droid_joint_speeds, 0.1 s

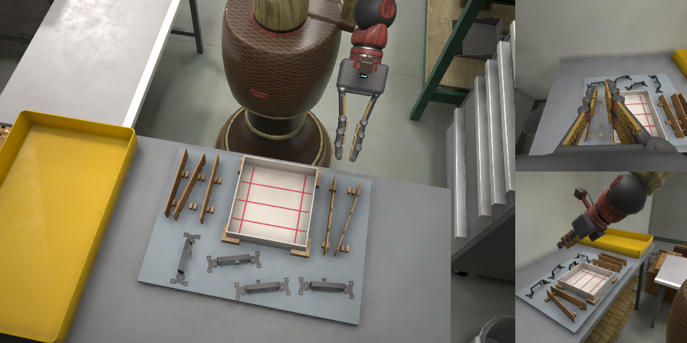R joints -46 -20 44 110 -94 29 -62, 520 313 1125, 80 13 -58, 16 -99 0, 16. Torso joints 216. Base. Camera 1030 310 1935, -44 -16 -88, -36 93 0

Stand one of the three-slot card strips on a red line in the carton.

[0.00, -0.01, 0.05, 0.00, -0.08, 0.00, 0.09, 0.88, -0.098, 0.000, 0.000, 0.00]
